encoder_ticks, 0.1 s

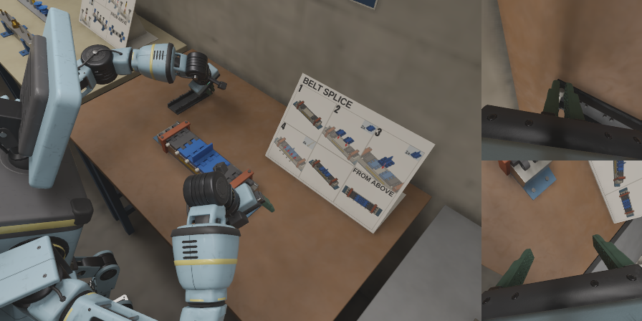R joints 118 58 -62 118 -106 100 -26, 533 -294 1040, 49 -4 -87, 86 -16 49, 100. L joints 129 30 -104 63 -108 79 -39, 723 333 926, 35 36 -87, -88 -19 -43, 9. Torso joints 357. Base. Camera 292 -673 1789, 32 56 -76, 87 -49 0
3392,2704,1344,3387,845,3182,1752,100,3519,2389,867,2760,814,2952,1609,9,357,0,0,2048

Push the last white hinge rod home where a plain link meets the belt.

3391,2705,1344,3387,846,3181,1752,100,3552,2423,869,2892,802,2963,1601,0,357,0,0,2048
